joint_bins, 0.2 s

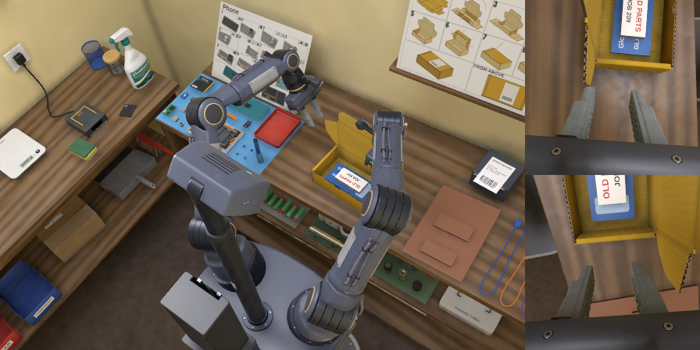R joints -17 32 5 81 -18 74 -57, 499 -91 190, 1 7 -100, 99 -10 0, 36. L joints 12 40 20 62 -6 83 -90, 568 188 188, -5 -44 -90, -100 10 1, 34. Torso joints 448. Base. Camera -317 -518 1511, 38 44 -81, 60 -79 -15

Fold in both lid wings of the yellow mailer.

138 134 129 96 134 147 110 79 125 139 128 109 128 137 127 79 128 128 128 128
